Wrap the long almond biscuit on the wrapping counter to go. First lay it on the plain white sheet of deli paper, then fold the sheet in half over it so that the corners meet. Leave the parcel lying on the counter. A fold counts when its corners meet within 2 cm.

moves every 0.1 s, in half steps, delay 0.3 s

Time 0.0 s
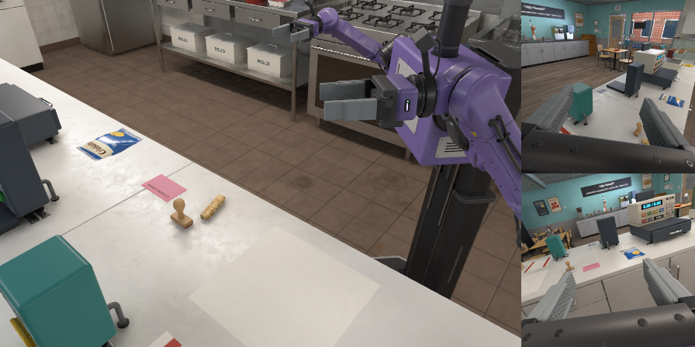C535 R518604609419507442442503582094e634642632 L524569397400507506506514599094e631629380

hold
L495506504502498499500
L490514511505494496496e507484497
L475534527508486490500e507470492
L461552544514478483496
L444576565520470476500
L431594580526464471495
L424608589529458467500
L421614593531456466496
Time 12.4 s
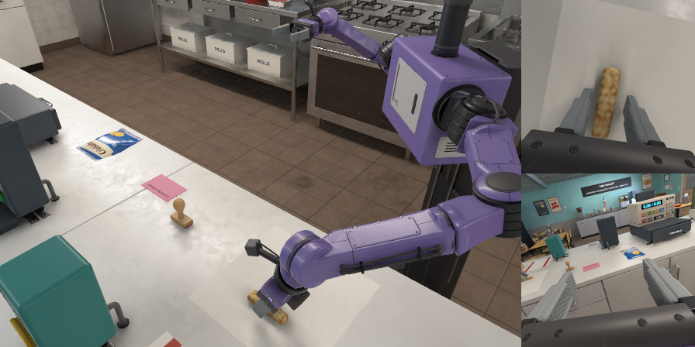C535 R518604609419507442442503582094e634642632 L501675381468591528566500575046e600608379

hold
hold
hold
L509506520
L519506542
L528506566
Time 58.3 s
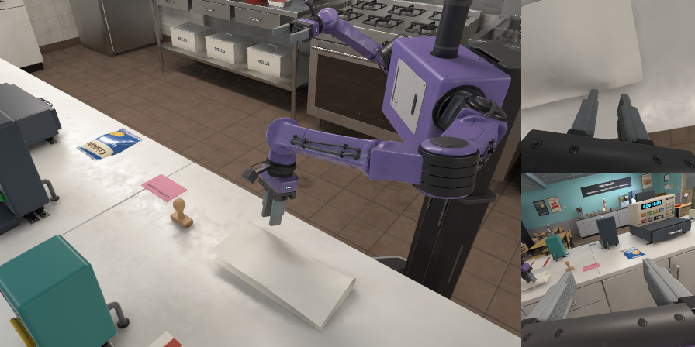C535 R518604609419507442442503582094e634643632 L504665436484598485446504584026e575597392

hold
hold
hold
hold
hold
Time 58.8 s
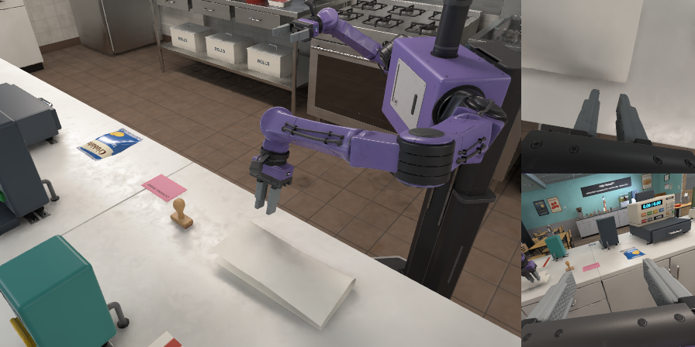C535 R518604610419507442442503582094e634643632 L501664442484597480422500563026e570596397

L490506487
L480514474
L474530468
L478542470e497526497
L486552482e492530501
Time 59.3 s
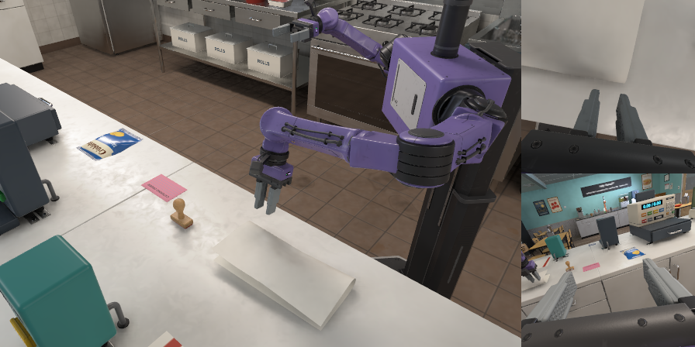C535 R518604610419507442442503582094e634643632 L500664441484597480422500562026e570597397

L494558492e494530501
L499558498e493526503
L502552499e495522502
L500536500e496516502
L502516499e498508501
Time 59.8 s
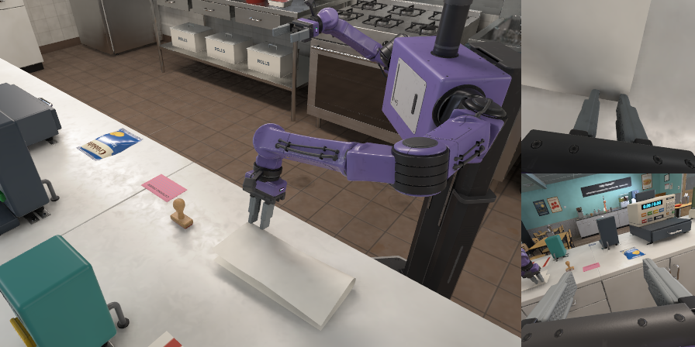C535 R518604609419507442442503582094e634642632 L497674437484597480422500562026e569602397

L510488502e505496496
L522464505e513482490
L545440497e535476471
L570428484
L598434454
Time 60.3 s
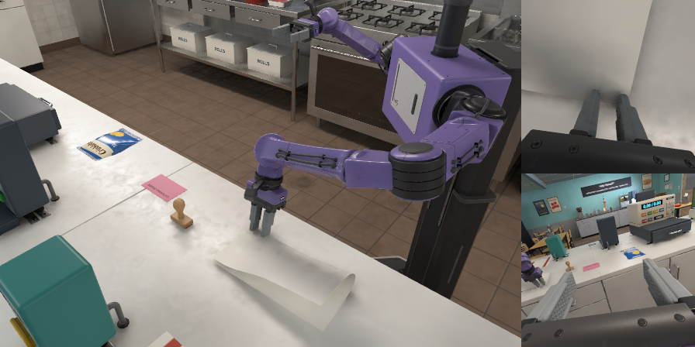C535 R518604609419507442442503582094e634642632 L498677438484597480422500562026e569603396

L617448428
L628462405499500498500
L631470395
L630476389
L625480389
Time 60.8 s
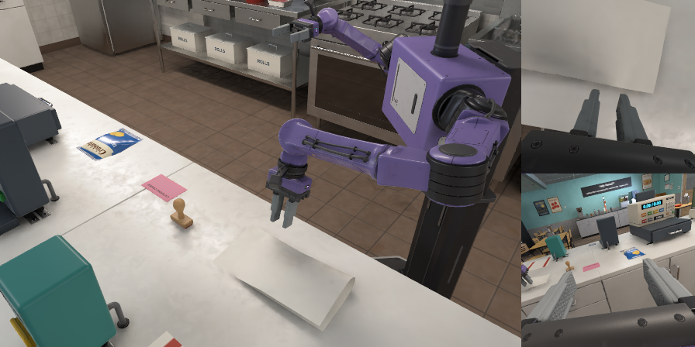C535 R518604609419507442442503582094e634642632 L515665429483596480422499563026e587599384

L614484392
L601486402
L579490423
L558494443
L533498466
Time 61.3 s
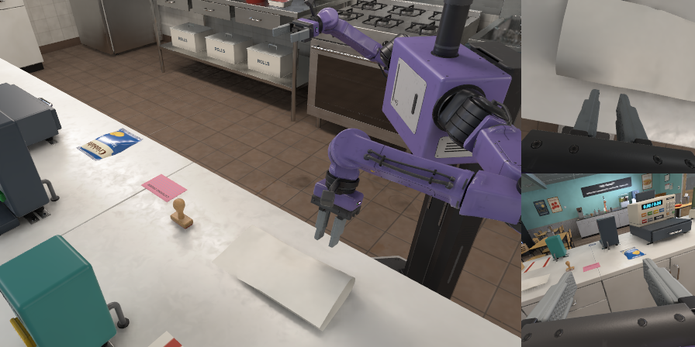C535 R518604609419507442442503582094e634642632 L539660407483596480422499563026e620610376

L516500482
L506500493
hold
hold
L492512488
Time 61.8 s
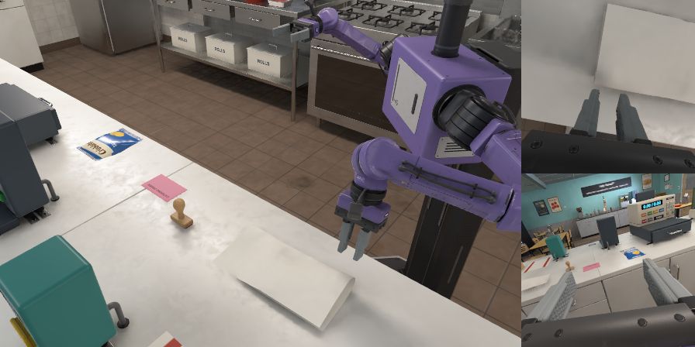C535 R518604609419507442442503582094e634642632 L546660400484597480422500563026e631616377

L485528481
L485546481
L491560491
L500566500
L507568506
L508564507
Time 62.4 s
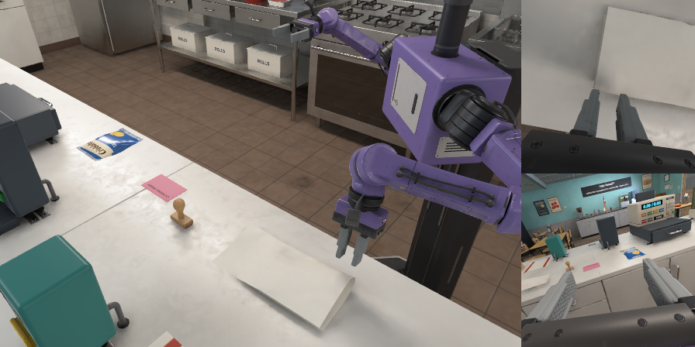C535 R518604609419507442442503582094e634642632 L544664398484597480422500563026e631616377

L505558506
L502542504
hold
hold
hold
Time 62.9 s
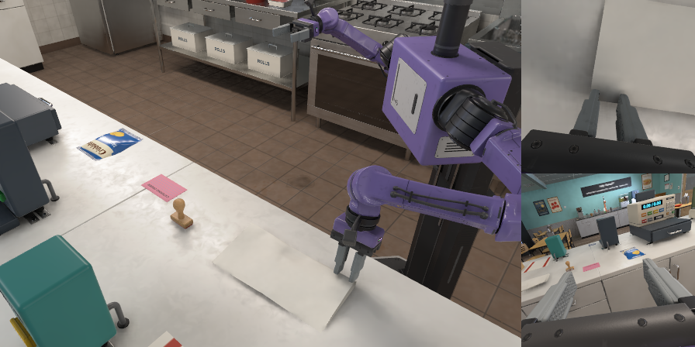C535 R518604609419507442442503582094e634642632 L545677398484597480422500563026e631616377

hold
hold
L500500500
L500482500
L499458503500500500507
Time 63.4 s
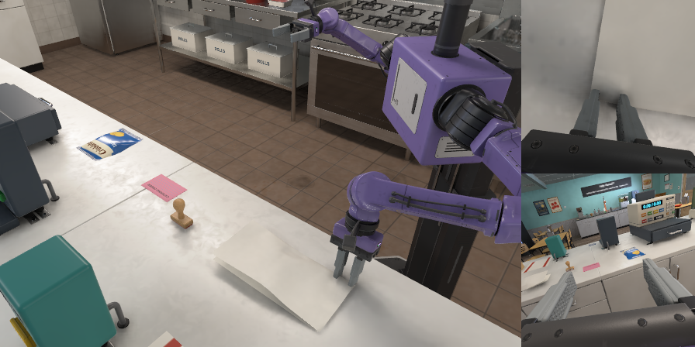C535 R518604609419507442442503582094e634642632 L545678399484597480422500563026e631616377

L488426512497502503500
L473404528493504508521
L448396550483510516500
L424398569474514525519
L409406585467518530500
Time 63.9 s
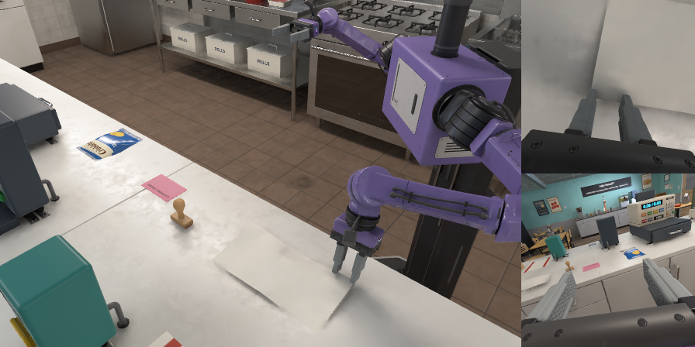C535 R518604609419507442442503582094e634642632 L544671399483596479422500563047e630616377

L401410591466518531515
L408418588469516529500
L417426579473514528505e388438524
L438444561479512522500
L456460544485510516500
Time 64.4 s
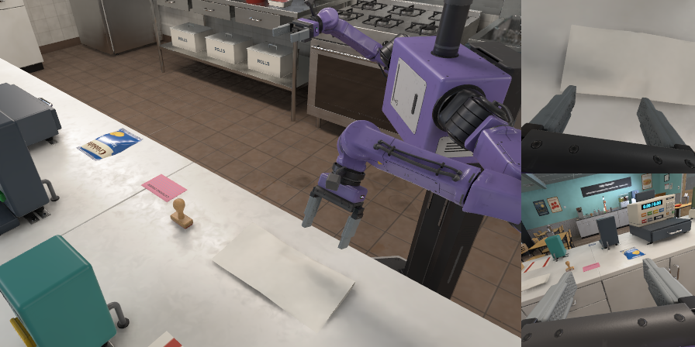C535 R518604609419507442442503582094e634642632 L529652413465587465429500570089e608603377

L476478524
hold
hold
hold
hold
